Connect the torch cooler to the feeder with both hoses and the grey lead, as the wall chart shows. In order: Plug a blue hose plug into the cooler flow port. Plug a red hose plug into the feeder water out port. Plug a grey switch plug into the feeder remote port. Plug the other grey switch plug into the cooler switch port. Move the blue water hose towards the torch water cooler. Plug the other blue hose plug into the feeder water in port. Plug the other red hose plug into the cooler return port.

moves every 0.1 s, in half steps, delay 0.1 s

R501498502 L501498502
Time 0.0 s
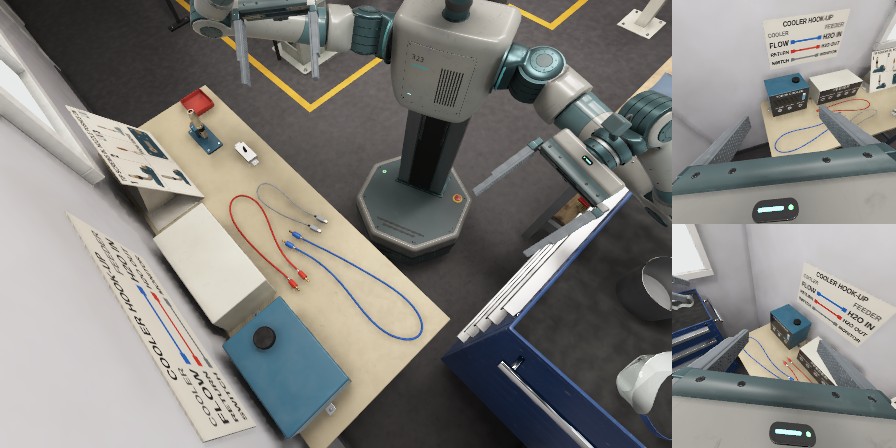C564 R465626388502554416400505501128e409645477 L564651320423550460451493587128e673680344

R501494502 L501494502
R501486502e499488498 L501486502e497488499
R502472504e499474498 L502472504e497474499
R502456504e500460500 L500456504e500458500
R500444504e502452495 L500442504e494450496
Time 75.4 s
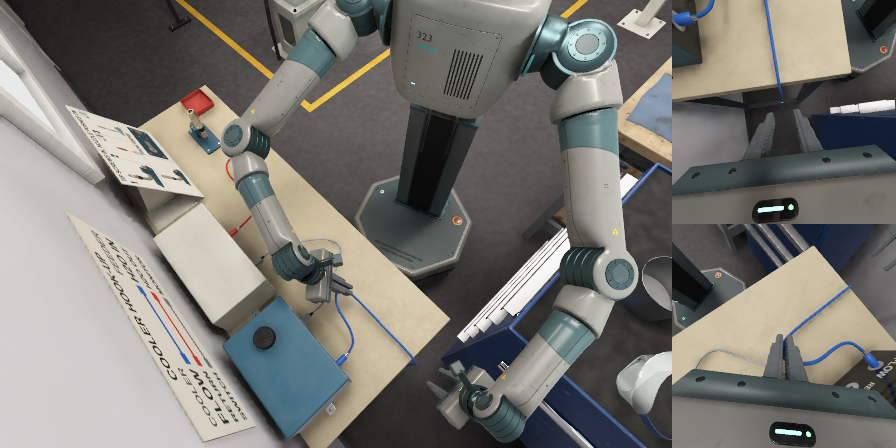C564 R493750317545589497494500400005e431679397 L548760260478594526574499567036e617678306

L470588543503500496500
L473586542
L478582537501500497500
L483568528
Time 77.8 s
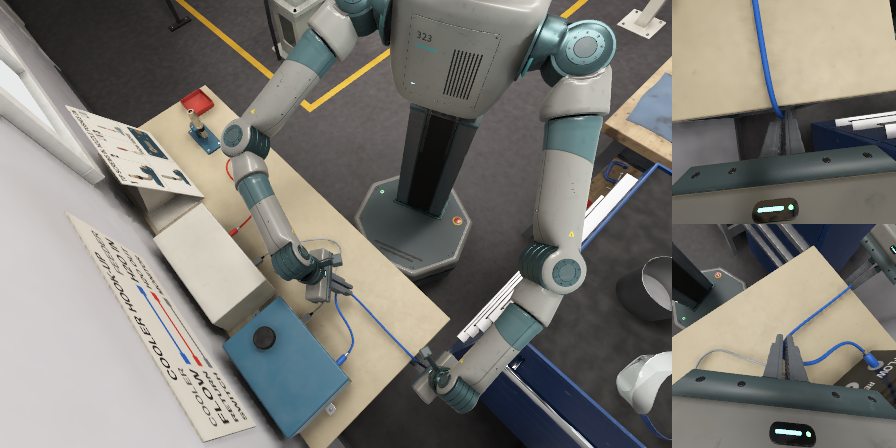C564 R493750317545589497494500400005e431679397 L540786271481594529574495567006e604690313

hold
hold
hold
hold
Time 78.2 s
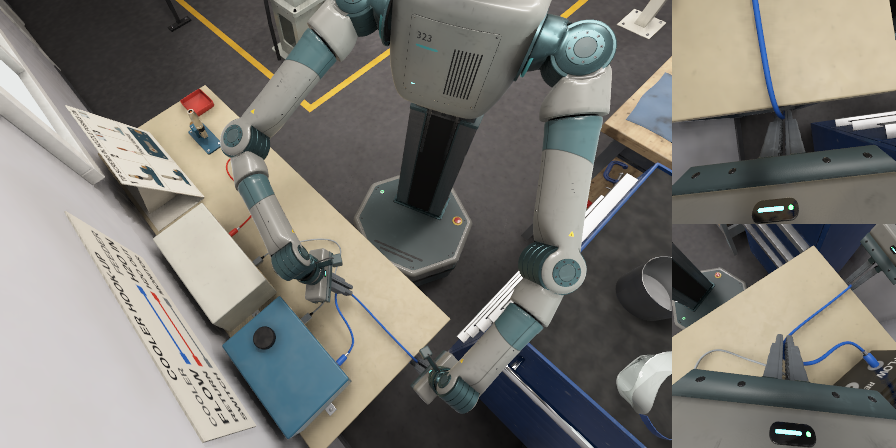C564 R493750317545589497494500400005e431679397 L540786271481594529574495567006e604690313

hold
hold
hold
hold
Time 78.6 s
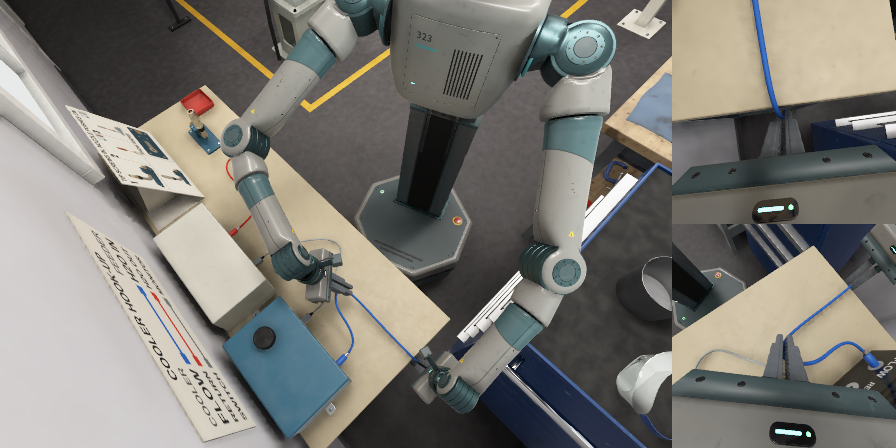C564 R493750317545589497494500400005e431679397 L540786271481594529574495567006e604690313

hold
hold
hold
hold
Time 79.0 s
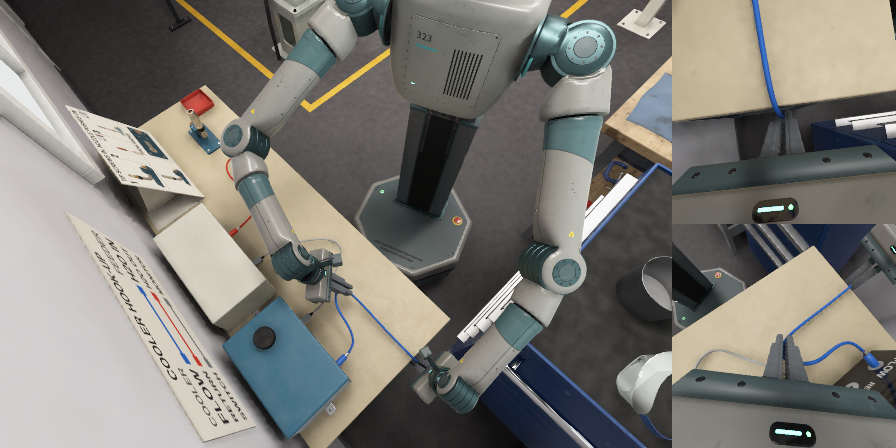C564 R493750317545589497494500400005e431679397 L540786271481594529574495567006e604690313

hold
hold
hold
hold
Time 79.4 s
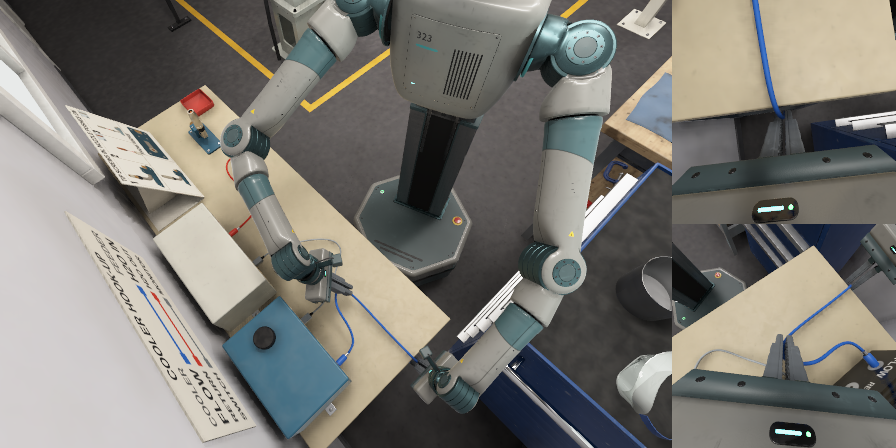C564 R493750317545589497494500400005e431679397 L540786271481594529574495567006e604690313

hold
hold
R502498504500500500529
hold
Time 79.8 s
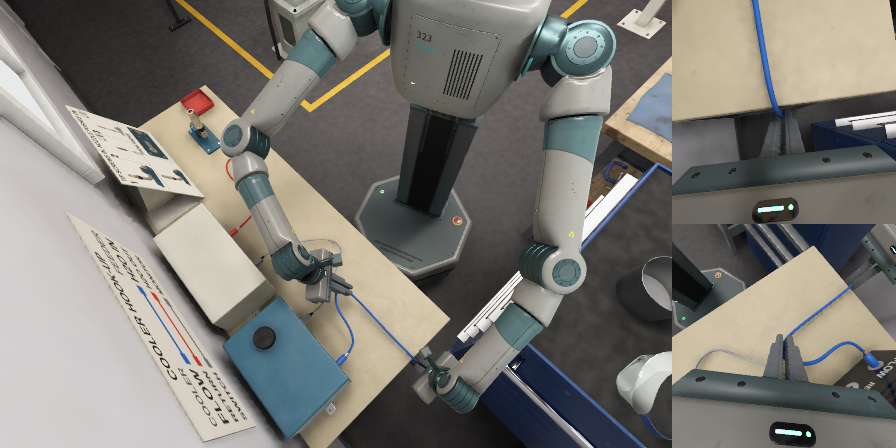C564 R493750317545589497494500400005e431679397 L540786271481594529574495567006e604690313

hold
hold
R493486503
R478462510
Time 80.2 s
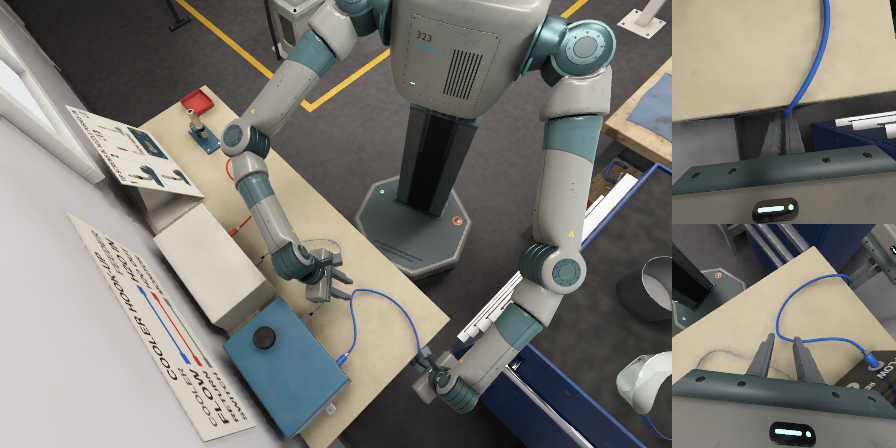C564 R493750317545589498494500400034e431679397 L540786271481594529574495567006e604690313

R465442515500506500500 L503486501
R468448516500520500500 L505464496
R477464516500534500500 L508436489
R484476512499542498500 L513404485
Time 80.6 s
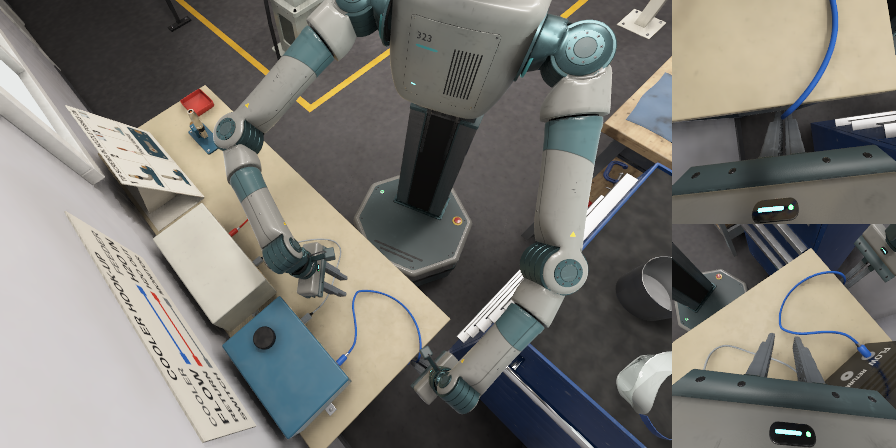C564 R488743318545589496490500400034e426675400 L540784271481594529574495567006e605689312

R484480512499546498500 L512382483e540458476
R484482512499546498500 L513370485
R485484514500546500500 L512366488501500502500
R483486515500546500500 L508364489504496505500
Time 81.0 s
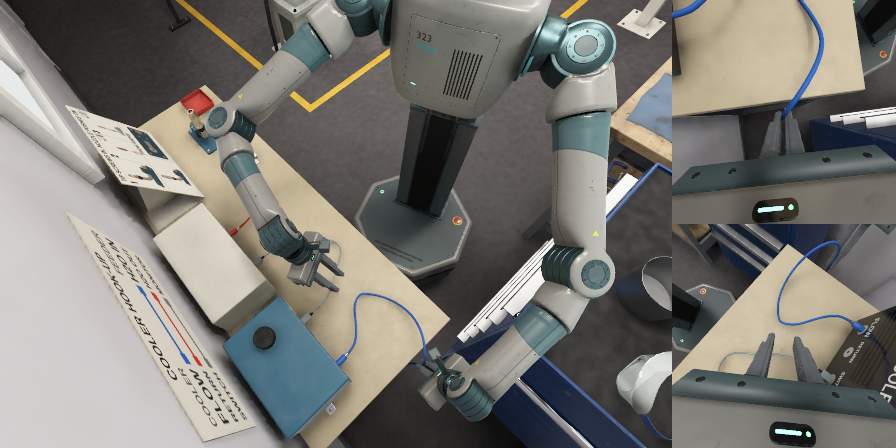C564 R485739320543589484465500406034e420675409 L542767268481594528574495567006e613683308

R481486516500548500500 L505362493506492508500
R482488518497548499500 L503362496507490510500
R483488519497546499500 L502362499507488510500
R485490520499546498500 L498364501507488510500
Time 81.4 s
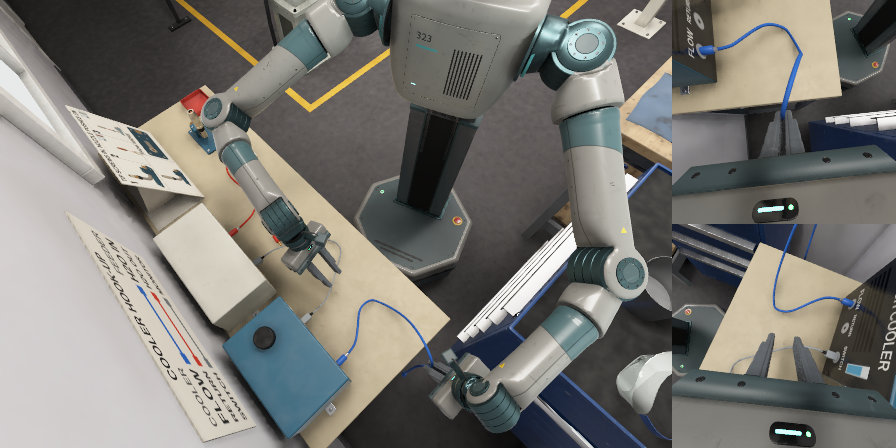C564 R482737323536589472440500420034e416675416 L543743266476593529572497570006e621674304

R483490519500546500500 L497362504507488510500
R483492519500546500500 L496362506507488510500
R481494520500546500500 L495364509507488510500
R482494522500546500500 L494364512507490510500
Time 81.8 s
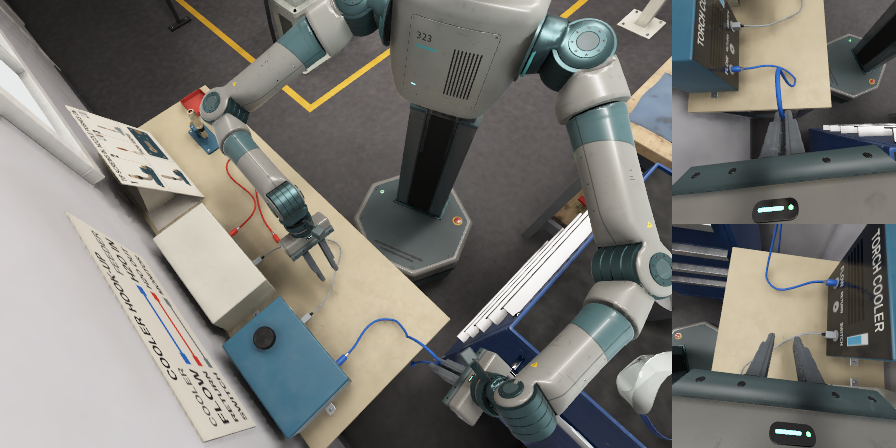C564 R479736326527589463420499439034e414676422 L542720266469590530567498575006e627666302

R482494522500548500500 L492362515506490513500
R483496524500548500500 L491362518506490513500
R483496524497546499500 L489364523505488511500
R484498526498546501500 L486366527507488510500
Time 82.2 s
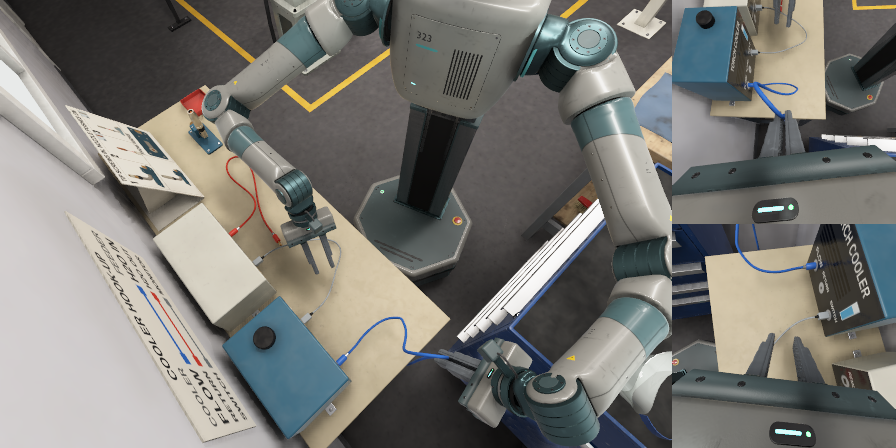C564 R476735329516589457407500464034e414679427 L541697268461587531561500579006e631658301

R484498526500546500500 L484366532507488510500
R484498526500548500500 L481368538508488512500
R483498524500548500500 L478372546507488510500
R484498526500546500500 L472378558505490511500
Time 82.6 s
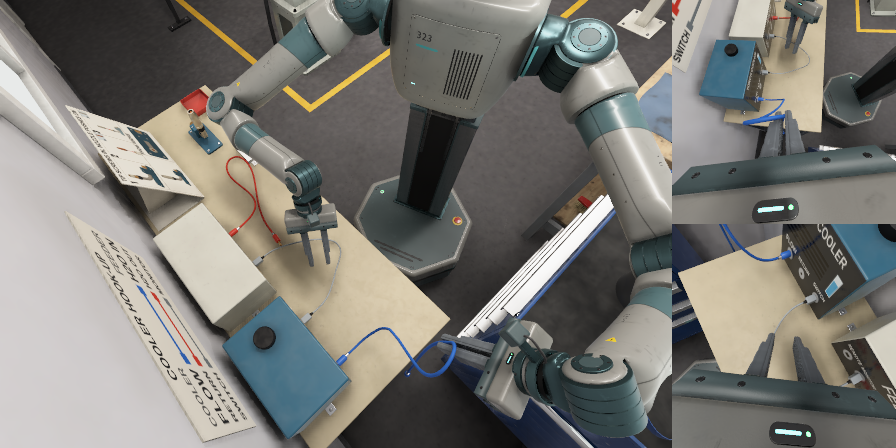C564 R473735333504589454400500491034e415683429 L538674272454583531555500583006e633650300

R483498528500546500500 L467392569505490511500
R483500528498546501500 L460416579506490513500
R483500530498546501500 L460442579506488513500
R484500527500546500500e517520490 L467468569508488512500
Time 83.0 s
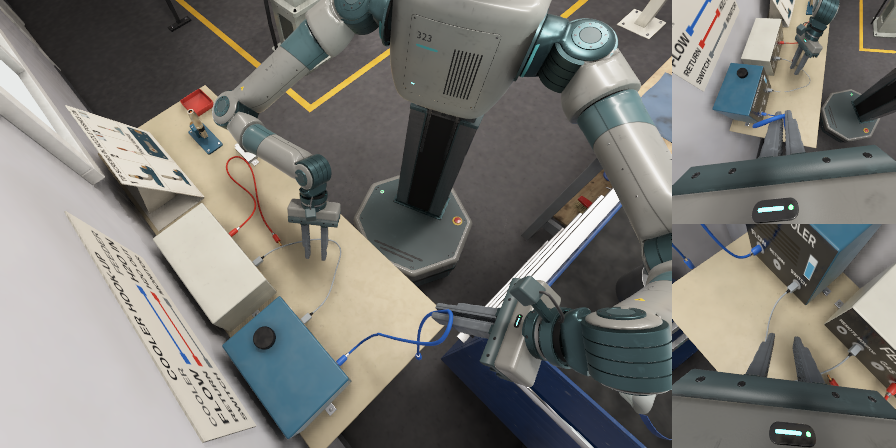C564 R470735338491588454402500519034e418687429 L533656283447579530550500587006e633644299

R486500527500540500500 L477486549507490510500
R489500523500532500500 L489494528
R492500520501522502500
R494500512
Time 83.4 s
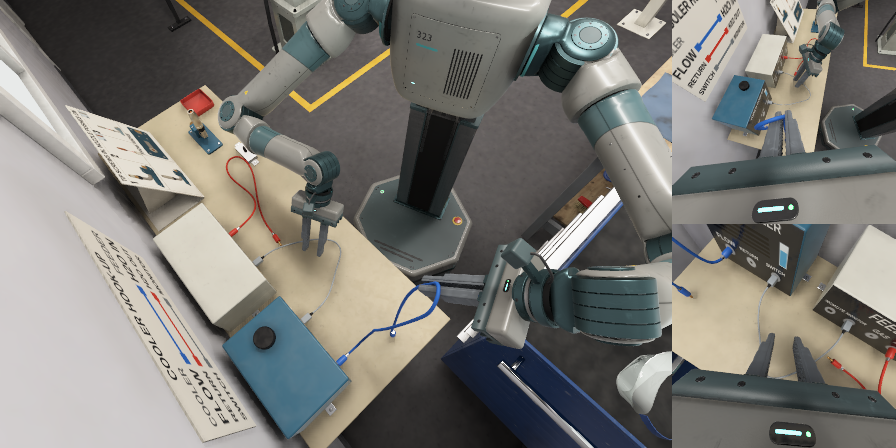C564 R468735342481588457409501542034e420690429 L528652292441575530544500590006e635646300

R499500507500506500500
hold
hold
hold
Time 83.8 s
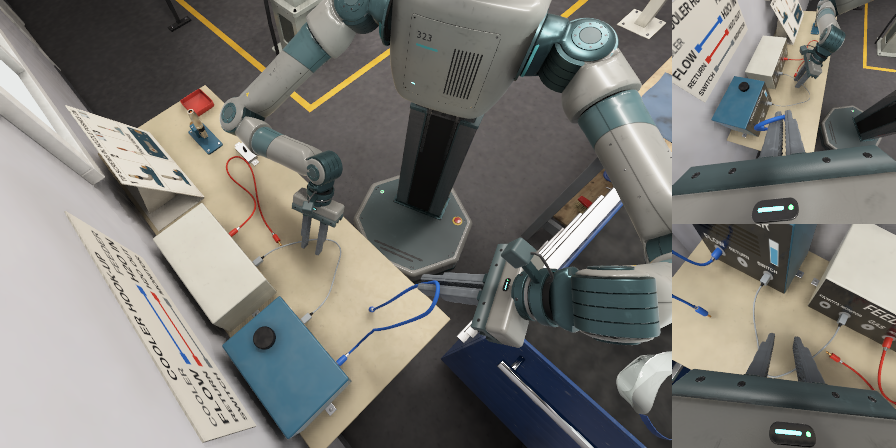C564 R467736343478588459412500547034e421691429 L528652292441575530544499590006e635646300

hold
L501498502499500503500
R502500499
R501500497
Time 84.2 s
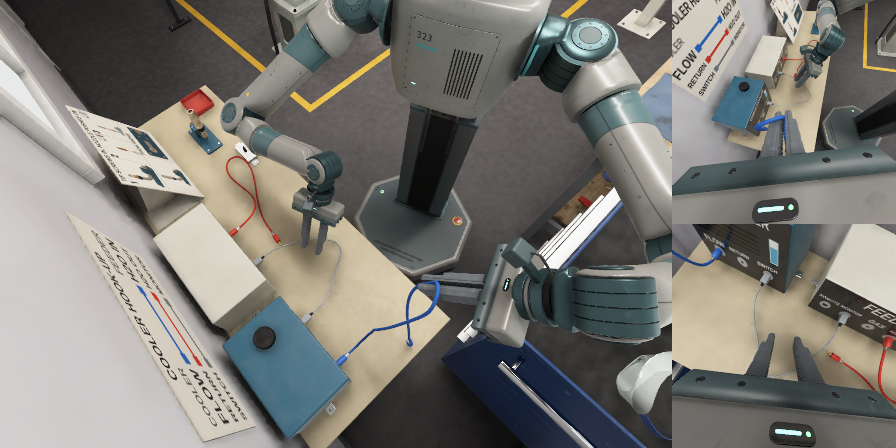C564 R467736343478588458412501547034e421691429 L528652292440575530544499590006e635646300

hold
hold
R501500502
hold
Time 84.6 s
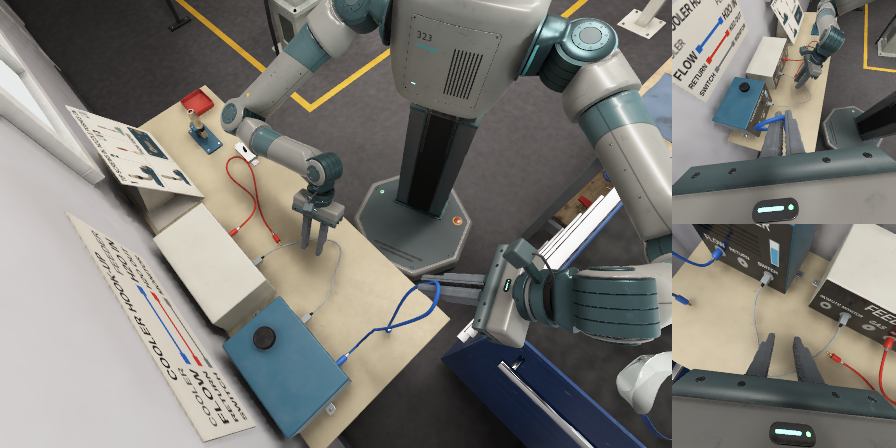C564 R467736343478588458412500547034e421691428 L528652292440574530544500590006e636647300

hold
R501498502
hold
hold
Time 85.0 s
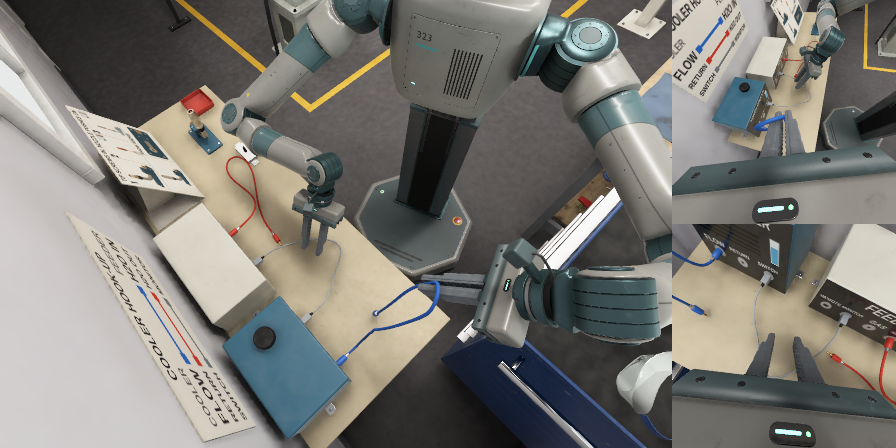C564 R467736343478588458412501547034e421692428 L528652292440574530544500590006e636647300

hold
hold
hold
hold
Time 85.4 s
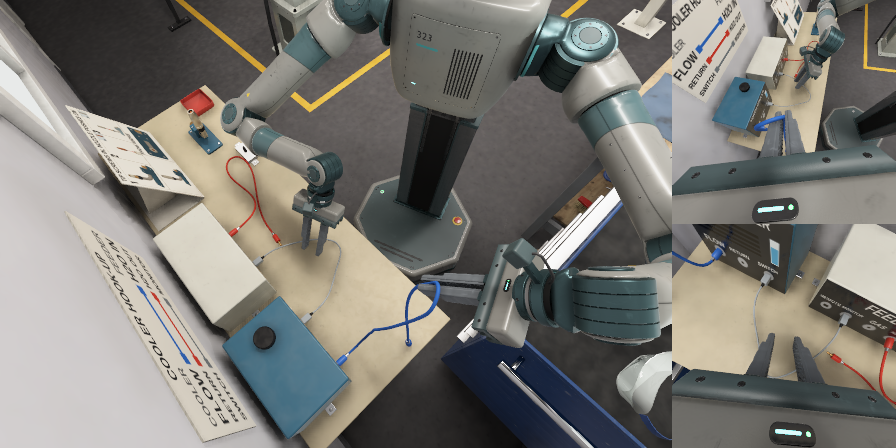C564 R467736343478588458412500547034e421692428 L528652292440574530544500590006e636647300

hold
hold
hold
hold
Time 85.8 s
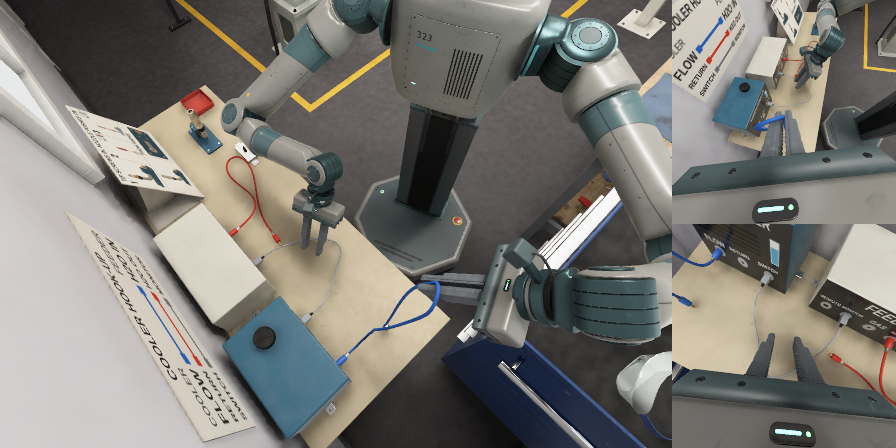C564 R467736343478588458412500547034e421692428 L528652292440574530544500590006e636647300

hold
hold
hold
hold
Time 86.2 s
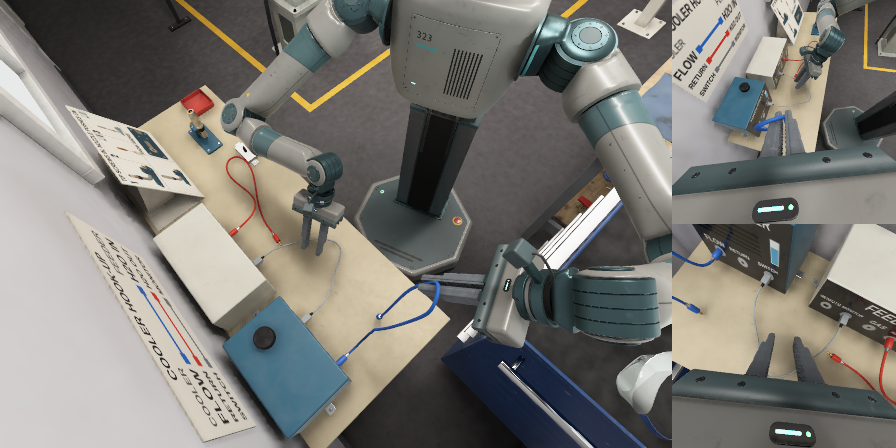C564 R467736343478588458412500547034e421692428 L528652292440574530544500590006e636647300

hold
hold
hold
hold
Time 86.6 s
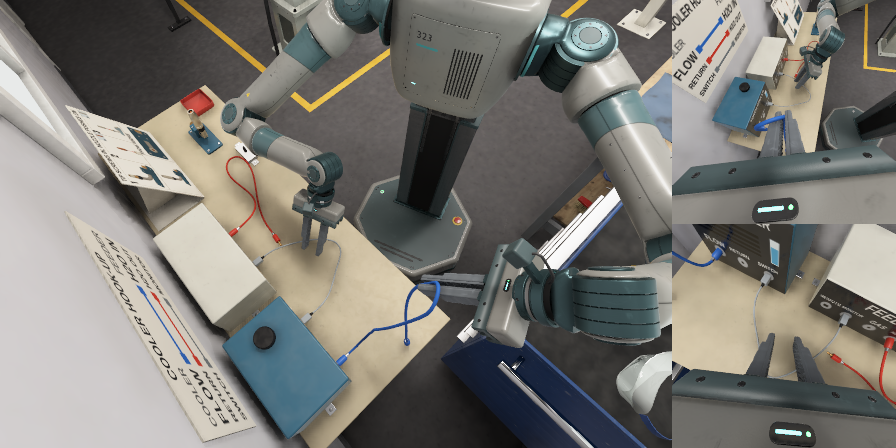C564 R467736343478588458412500547034e421692428 L528652292440574530544500590006e636647300

hold
hold
hold
hold
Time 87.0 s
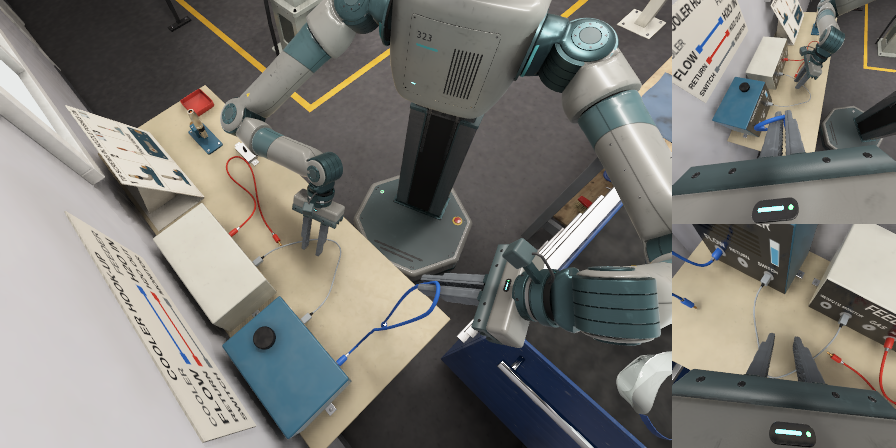C564 R467736343478588458412500547034e421692428 L528652292440574530544500590006e636647300

hold
hold
hold
hold
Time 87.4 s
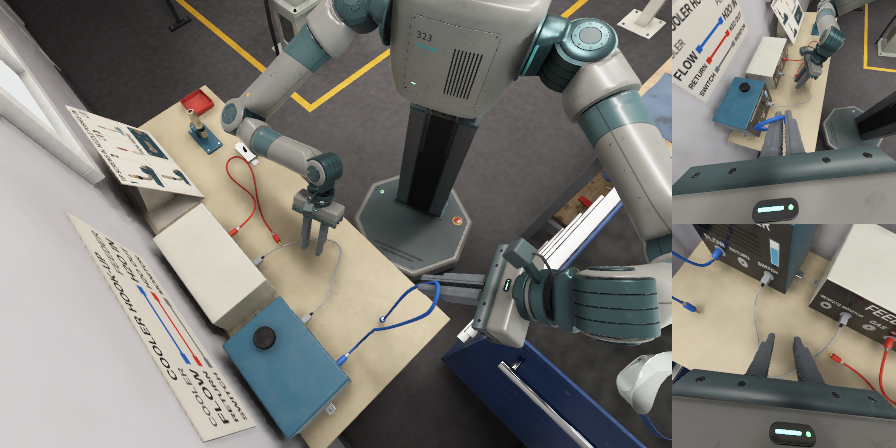C564 R467736343478588458412500547034e421692428 L528652292440574530544500590006e636647300

hold
hold
hold
hold
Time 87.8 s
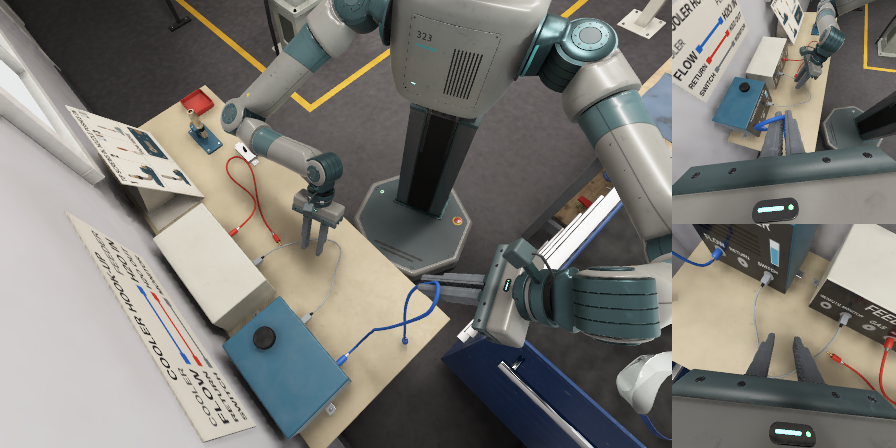C564 R467736343478588458412500547034e421692428 L528652292440574530544500590006e636647300

hold
hold
hold
hold
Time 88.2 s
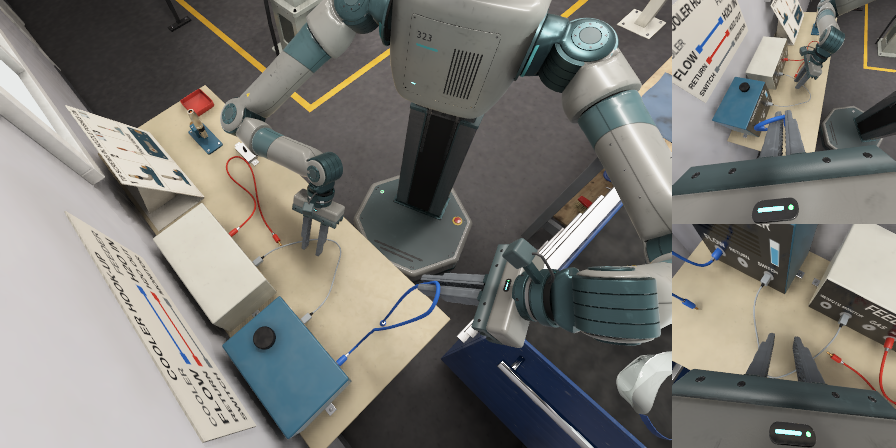C564 R467736343478588458412500547034e421692428 L528652292440574530544500590006e636647300

hold
hold
hold
hold
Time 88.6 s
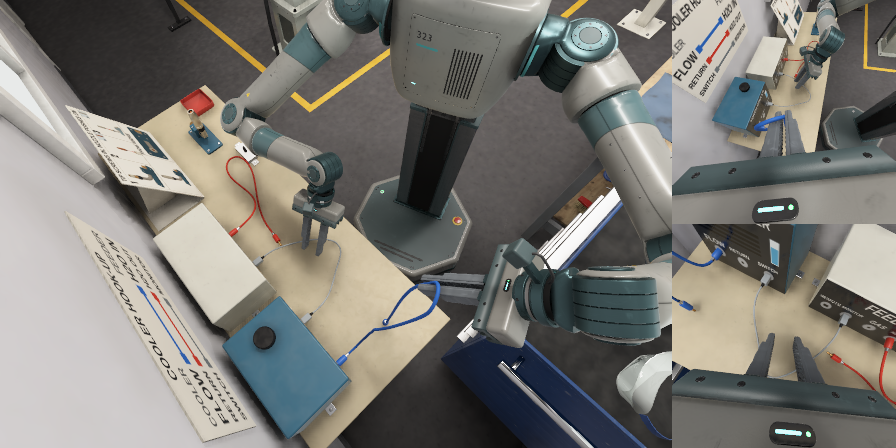C564 R467736343478588458412500547034e421692428 L528652292440574530544500590006e636647300

hold
hold
hold
hold
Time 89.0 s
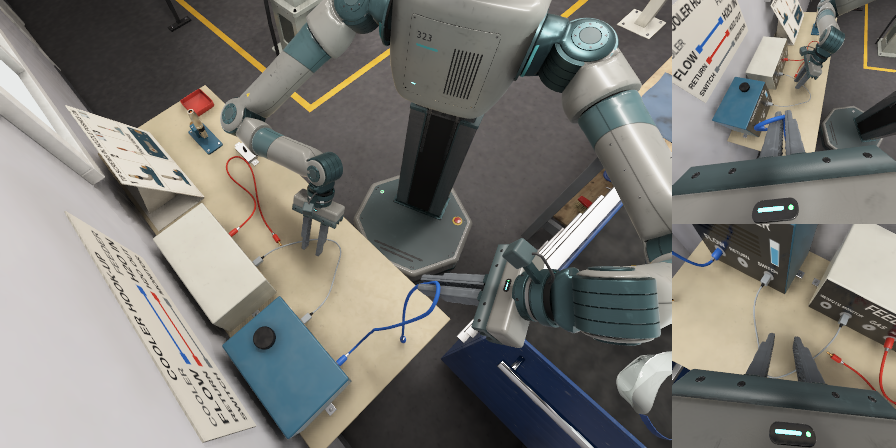C564 R467736343478588458412500547034e421692428 L528652292440574530544500590006e636647300

hold
hold
hold
hold
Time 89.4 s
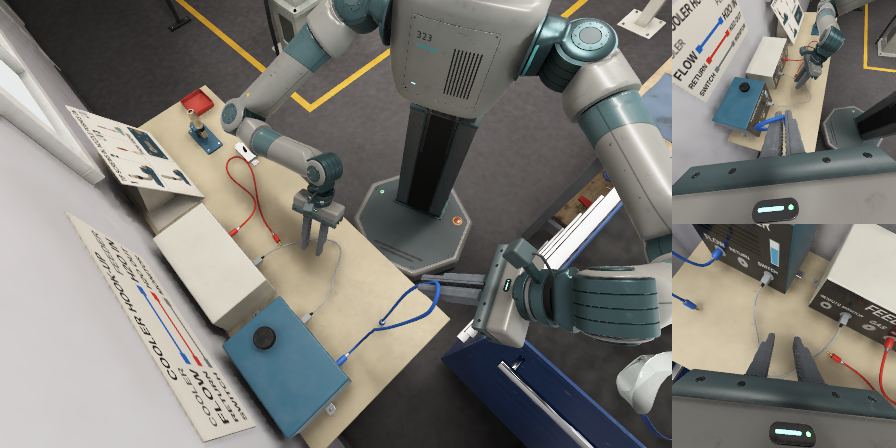C564 R467736343478588458412500547034e421692428 L528652292440574530544500590006e636647300

hold
hold
hold
hold
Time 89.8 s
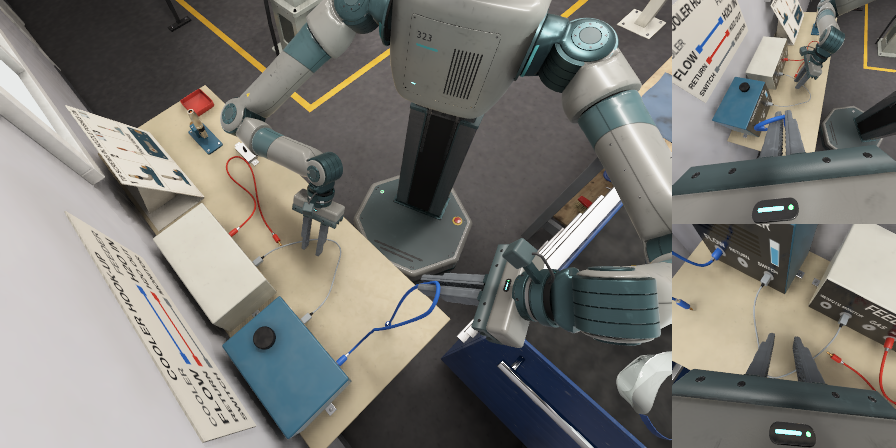C564 R467736343478588458412500547034e421692428 L528652292440574530544500590006e636647300

hold
hold
hold
hold
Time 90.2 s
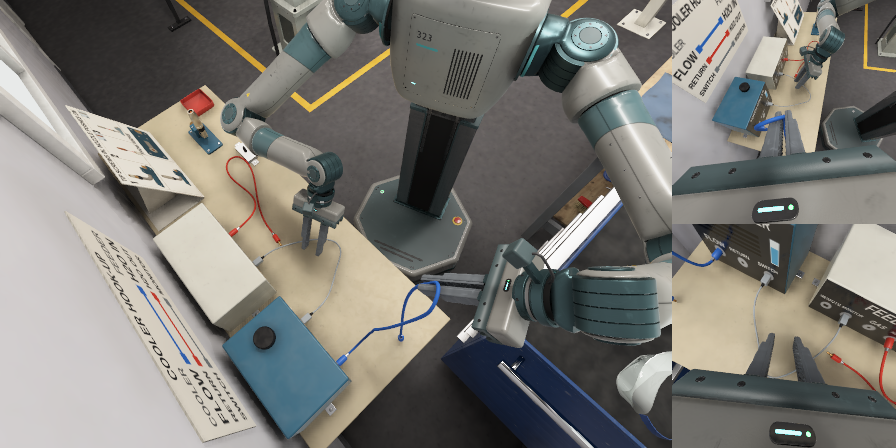C564 R467736343478588458412500547034e421692428 L528652292440574530544500590006e636647300

hold
hold
hold
hold
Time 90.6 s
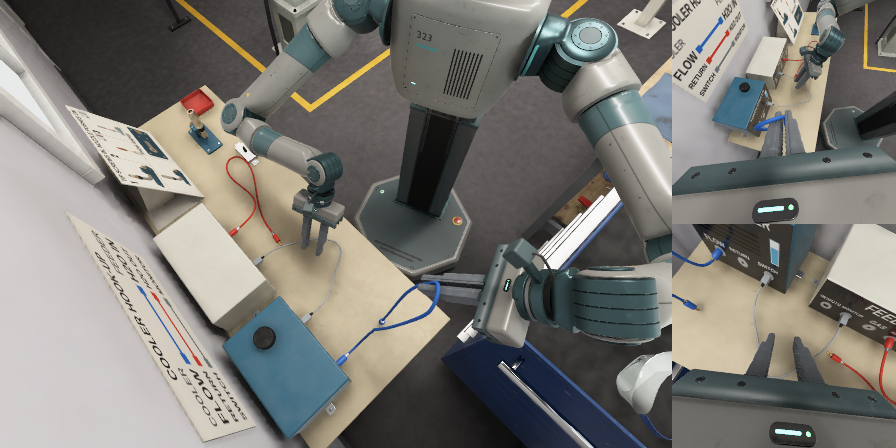C564 R467736343478588458412500547034e421692428 L528652292440574530544500590006e636647300

hold
hold
L526516516499496498500
L552536530498492496500
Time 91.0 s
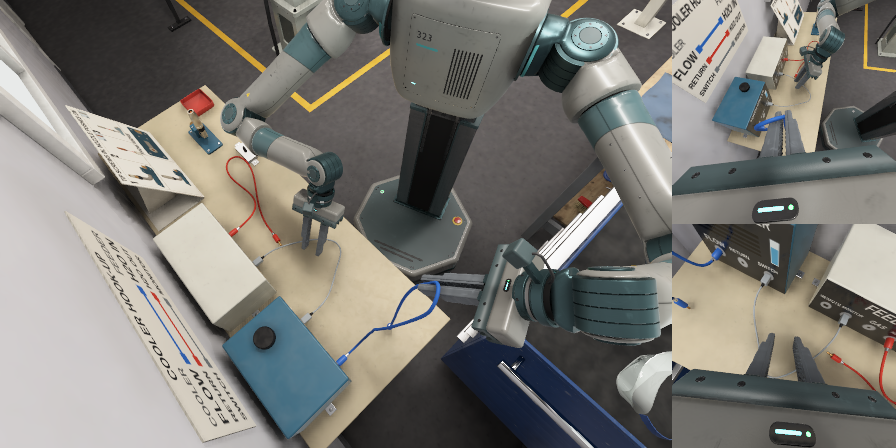C564 R467736343478588458412500547034e421692428 L528652292440574530544500590006e636647300

L578556542498488496500
L590568548498488496500
L591578550499488494500
L586584550499488494500
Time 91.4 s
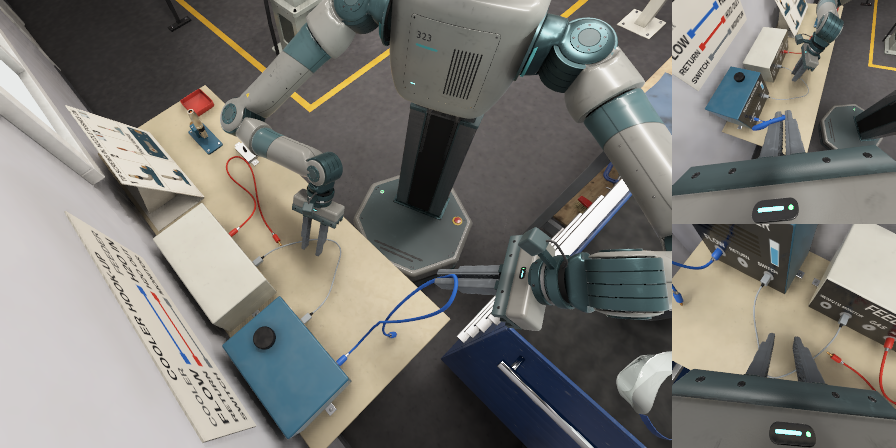C564 R467736343478588458412501547034e421692428 L539660298440576525539500592006e650651305

L582588550499488494500
L581590548499488494500
L578592547499488494500
L577596545499486494500
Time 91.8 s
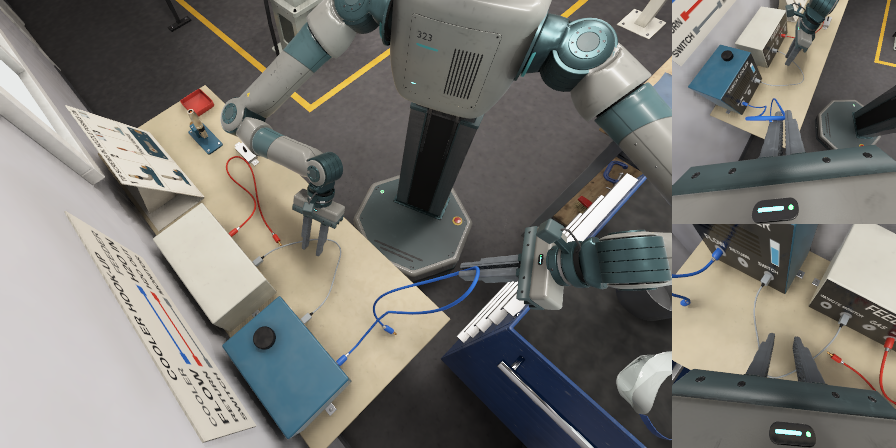C564 R467736343478588458412501547034e421692428 L554676305440578520531500595006e669655315

L572598543499486494500
L571600541499486494500
L568602540499488494500
L566604539499488494500
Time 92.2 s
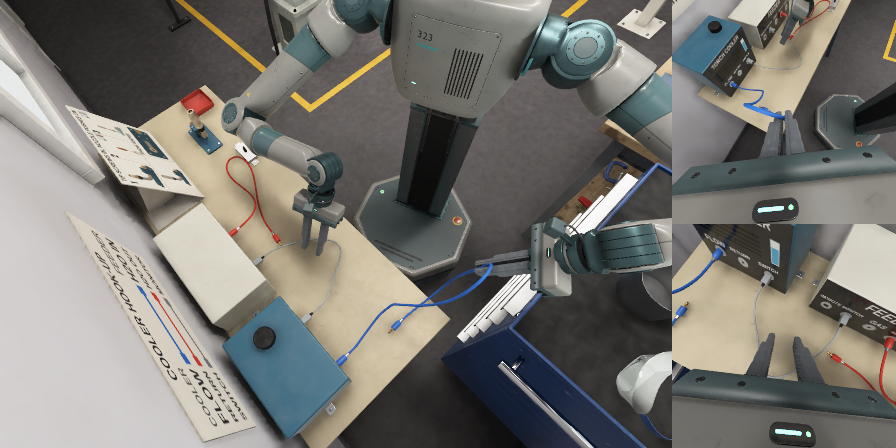C564 R467736343478588458412501547034e421692428 L567693312442580514523500597006e686655328

L564606540499488494500
L561606539497486495500
L558602537497486495500
L551594531497488495500
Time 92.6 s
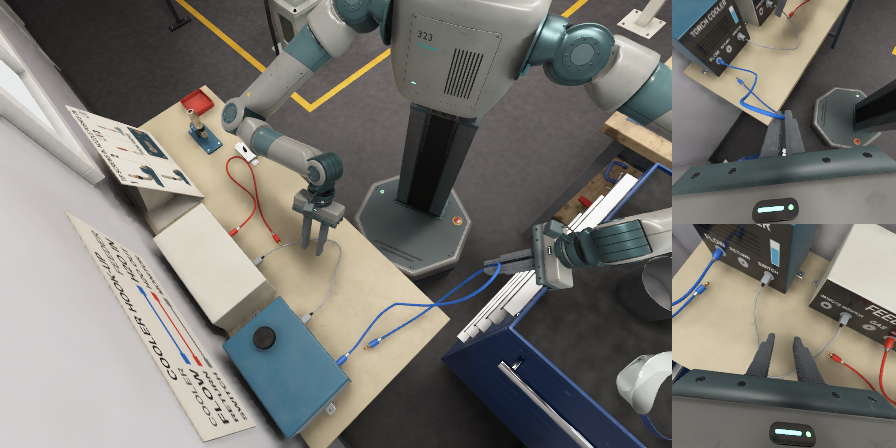C564 R467736343478588458412501547034e421692428 L578711318443582510516499599006e697650339

L539574526499490494500
L527552518
L514528511498496496500
L507512505499498498500
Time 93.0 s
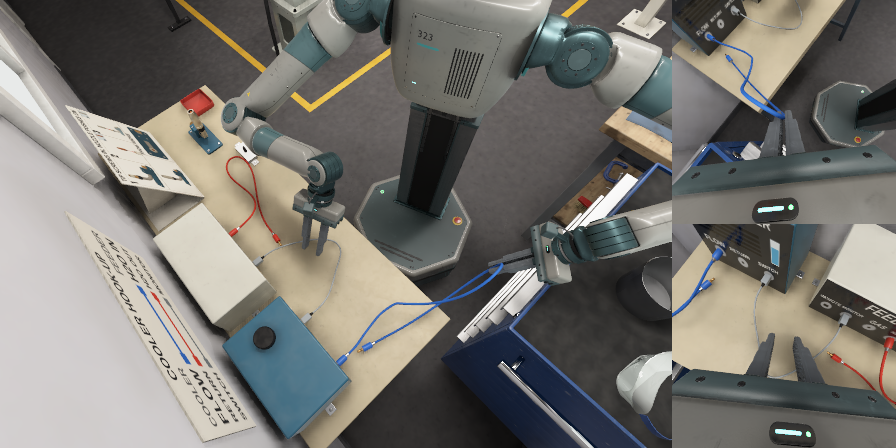C564 R467736343478588458412500547034e421692428 L585726323445583505510500600006e701648344

hold
hold
L499498503
hold
R510502489500506500494
